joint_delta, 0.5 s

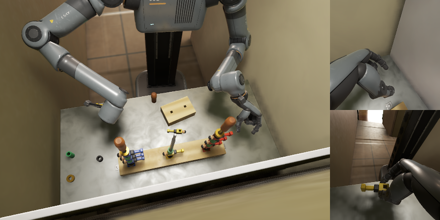R joints 37 71 -61 118 96 -100 -91, 337 -303 79, -10 -39 -91, -89 44 -9, 5, tips 15 30 123, 25 59 125, 6 44 65, -13 42 57. L joints 1 30 -25 121 -18 -91 132, 543 279 167, 66 -16 -73, -9 -99 14, 29, tips 17 -15 123, 26 -78 125, 6 -43 75, -13 -40 66. Torso joints 616. Camera 770 -117 949, -40 8 -91, 10 99 4

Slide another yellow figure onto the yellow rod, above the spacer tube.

R544507558457633532660495t505515496i499484494m500500500r500500500 L501500501502501497498500t500500500i500500500m500500500r500500500 T498
